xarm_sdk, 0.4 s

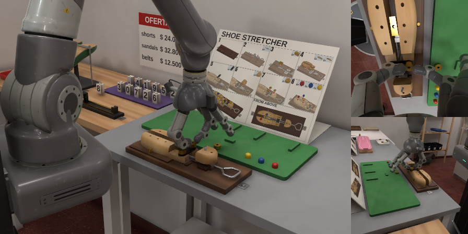R 452 44 51, 0 0 -100, 99 14 0, 14, tips 0 -21 158, 30 117 163, 0 17 159, -30 118 163. Camera -159 -745 547, 53 75 -39, 82 -57 1
arm.set_servo_cartesian([452.3, 43.6, 51.3, -179.9, 0.1, 97.9])
arm.set_gripper_position(78)
arm.move_thumb(0.0, -20.6, 157.5)
arm.move_index(30.3, 117.4, 162.7)
arm.move_middle(0.0, 16.7, 158.8)
arm.move_ring(-30.3, 118.2, 162.5)

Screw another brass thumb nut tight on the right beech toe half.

arm.set_servo_cartesian([452.3, 42.5, 50.9, -179.8, 0.0, 49.6])
arm.set_gripper_position(2)
arm.move_thumb(0.0, -17.0, 156.0)
arm.move_index(30.3, 108.8, 168.6)
arm.move_middle(0.0, 14.2, 157.7)
arm.move_ring(-30.3, 113.3, 166.4)
